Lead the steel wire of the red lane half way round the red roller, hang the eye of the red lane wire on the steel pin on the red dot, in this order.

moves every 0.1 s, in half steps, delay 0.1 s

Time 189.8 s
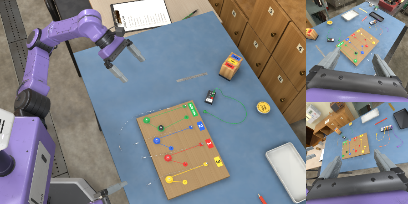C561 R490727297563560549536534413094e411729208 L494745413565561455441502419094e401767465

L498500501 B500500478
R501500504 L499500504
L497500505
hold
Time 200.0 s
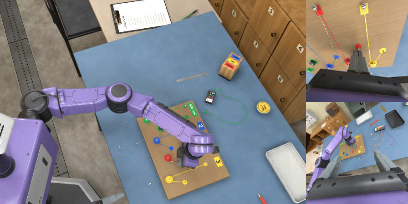C561 R488727293565560547532534412094e406729207 L534816358476597501494499400002e477766402

L498508501
hold
hold
hold
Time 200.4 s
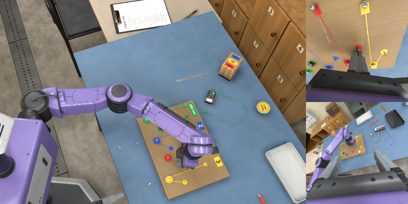C561 R488727293565560547532534412094e406729207 L534817358476597501494499400002e477767403

L500500500500500500511
hold
hold
hold
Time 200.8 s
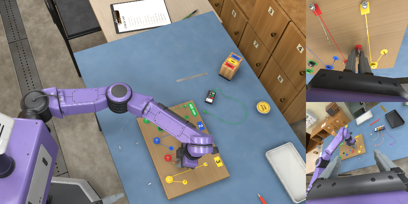C561 R488727293565560547532534412094e406729207 L534817358476597501494499400013e477767403

L500498500
L498488499
L498476499501500498500
L496460501500500494500
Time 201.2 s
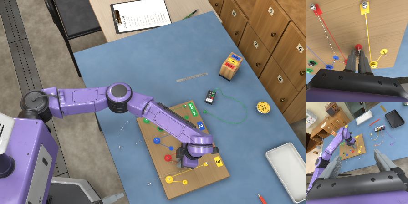C561 R488727293565560547532534412094e406729207 L534816358476597501494499400013e477766403

L496446501497500487517
L493436502495500474500
L491430504492498461540
L486432507490498450532
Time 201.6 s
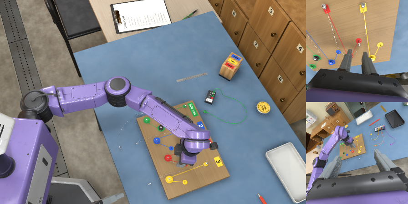C561 R488727293565560547532534412094e406729207 L533806358489599499494498400053e475763412

L481436508488498445534
Re501500498 L480440507488500443500e462524589
L476444506488500443507
L474448505488500443500
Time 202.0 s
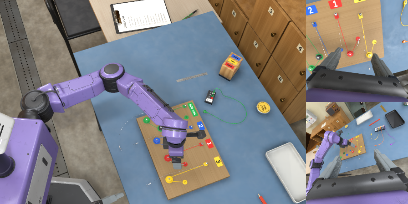C561 R488727293565560547532534412094e406729207 L530796359522597492493494400094e468766427

L471454507488500445500
L473460507489500449500
L475466508491500456500
L480474505492500467500
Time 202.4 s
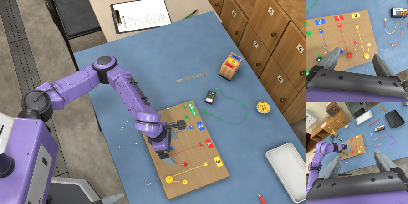C561 R488727293565560547532534412094e407729207 L525788361550585487491490401094e461770438

L484482504494500476500
L491490502
L496496501498500493500
hold
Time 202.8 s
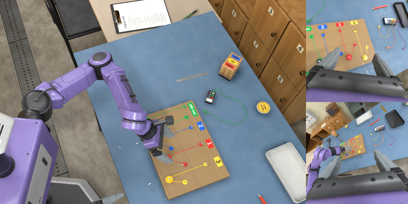C561 R488727293565560547532534412094e407729207 L523786361559579485490488401094e458771441

L500500500
hold
hold
hold
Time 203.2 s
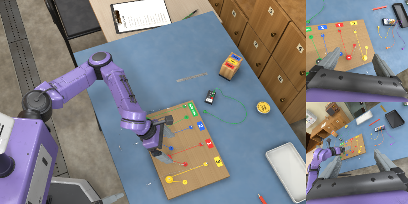C561 R488727293565560547532534412094e407729207 L523786361560579484490488401094e457771442

hold
hold
hold
hold
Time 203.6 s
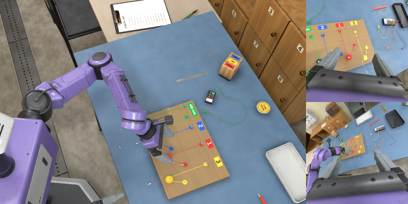C561 R488727293565560547532534412094e406729207 L523786361560579484490488401094e457771442

done
